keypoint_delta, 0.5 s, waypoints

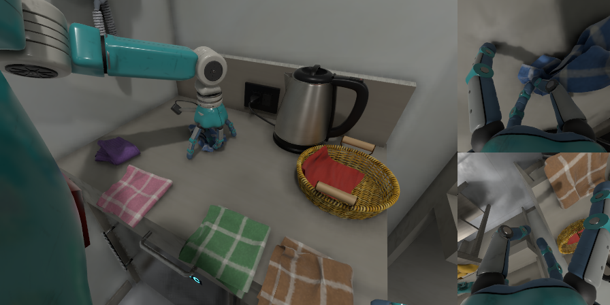R 242 261 60, 5 94 34, 18 -34 92, 18, tips 0 -15 123, 96 0 109, 0 16 123, -96 0 109. L -44 354 495, 1 100 4, -64 -2 77, 0, tips 0 5 124, 76 0 121, 0 -7 124, -76 0 121. Base. Head 49 38. Camera 498, 0 61 79, 100 0 0

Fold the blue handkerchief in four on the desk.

R500500500499502497501499505i500500500m500500500r500500500 L499486498500499499500499499t500488493i500500500m500517490r501500500 B500500500
